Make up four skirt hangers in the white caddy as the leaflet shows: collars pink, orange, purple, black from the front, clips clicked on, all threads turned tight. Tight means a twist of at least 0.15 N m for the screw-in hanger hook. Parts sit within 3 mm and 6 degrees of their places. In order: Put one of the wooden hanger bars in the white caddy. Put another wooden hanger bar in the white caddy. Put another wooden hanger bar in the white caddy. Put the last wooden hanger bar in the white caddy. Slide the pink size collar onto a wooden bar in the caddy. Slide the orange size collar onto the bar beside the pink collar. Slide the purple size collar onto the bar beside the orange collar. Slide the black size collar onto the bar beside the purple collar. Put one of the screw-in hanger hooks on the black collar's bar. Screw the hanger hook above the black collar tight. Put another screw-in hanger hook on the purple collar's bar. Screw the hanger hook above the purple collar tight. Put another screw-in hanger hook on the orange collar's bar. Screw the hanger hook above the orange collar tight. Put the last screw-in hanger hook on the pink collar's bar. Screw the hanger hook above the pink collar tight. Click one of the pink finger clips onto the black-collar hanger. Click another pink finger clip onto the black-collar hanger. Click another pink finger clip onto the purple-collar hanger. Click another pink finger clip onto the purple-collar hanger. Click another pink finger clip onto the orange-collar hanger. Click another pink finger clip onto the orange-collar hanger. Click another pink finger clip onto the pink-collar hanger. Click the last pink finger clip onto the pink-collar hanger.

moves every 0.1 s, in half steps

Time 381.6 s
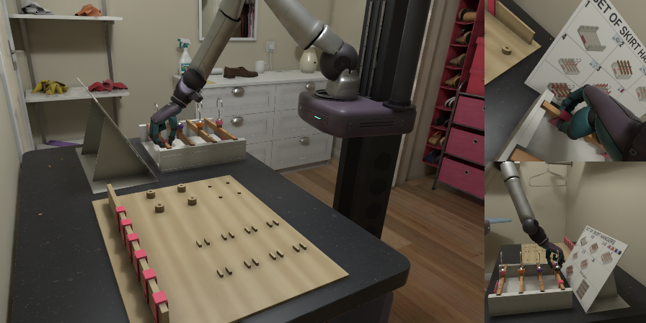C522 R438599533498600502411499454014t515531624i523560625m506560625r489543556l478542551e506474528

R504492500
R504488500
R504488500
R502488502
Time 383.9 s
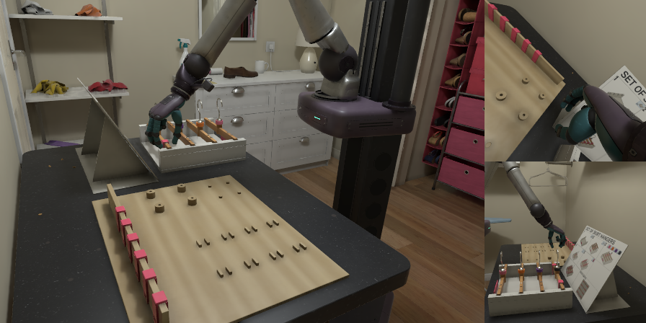C522 R449584490499600501423500436034t515522624i524571625m507571625r490540564l478540559e520461511

R493510334498500500500r500500502
R485512335500518500500
R475514335498528500500
R465516340498530500500
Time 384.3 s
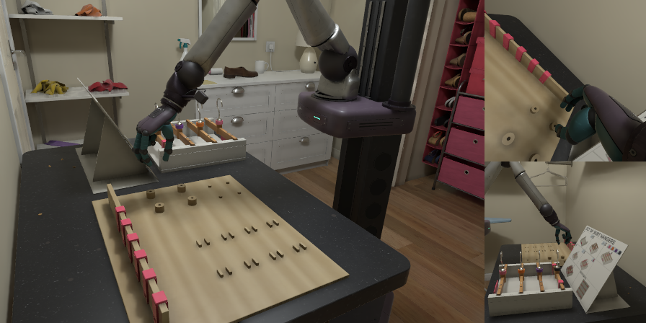C522 R447587462500600501420500441034t515522624i523571625m507571625r490540566l479539560e520466497

R456518344498528500500
R450518354498520502500
R447522371500512502500
R455528402
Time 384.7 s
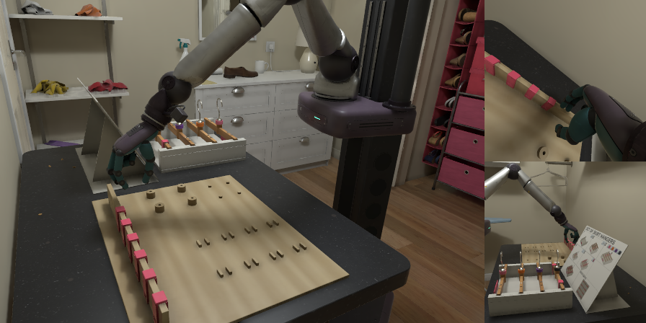C522 R439590436500600500413500451034t515522624i523571625m507571625r490540566l479539560e527482469

R467532436
R480524467
hold
hold
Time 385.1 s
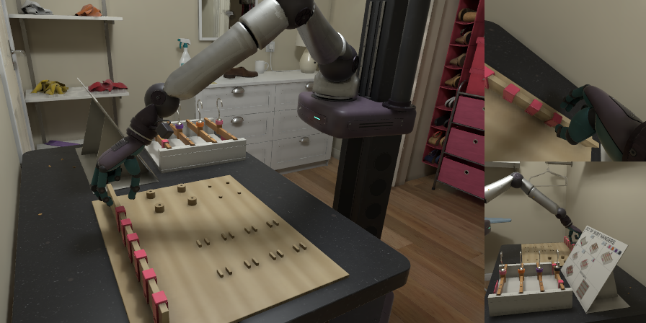C522 R434595427500600500412500452034t515522624i523571625m507571625r490540566l479539560e527492462

hold
hold
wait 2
R500498506
Re502504496
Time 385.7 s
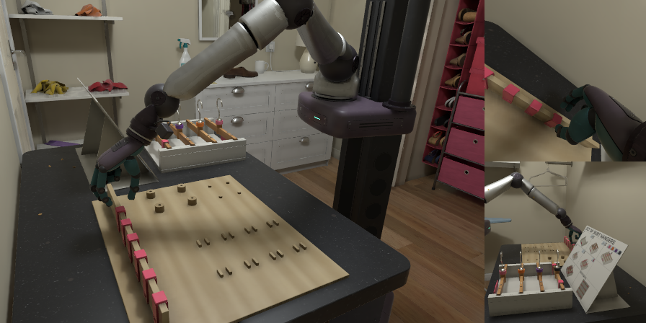C522 R434595428500600500412500452034t515522624i523571625m507571625r490540566l479539560e527492462

hold
hold
hold
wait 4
R500516504
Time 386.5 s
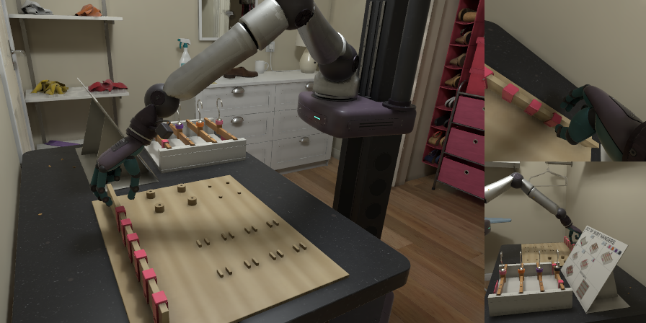C522 R434595428500600500412500452034t515522624i523571625m507571625r490540566l479539560e527492462

R500534504498502500500
R500548504
R500544502
R500530502
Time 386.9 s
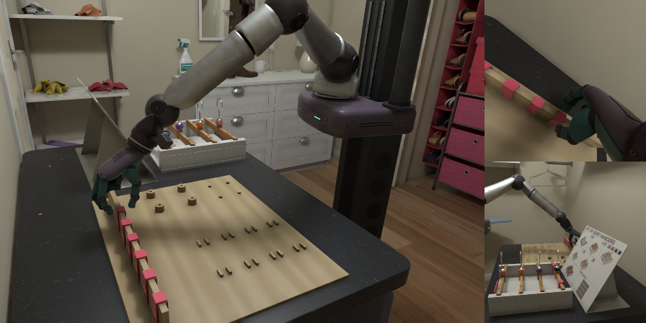C522 R434602428500600500412500453034t515522624i523571625m507571625r490540566l479539560e524496462

hold
hold
hold
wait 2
Rt500504500i500496500m500496500
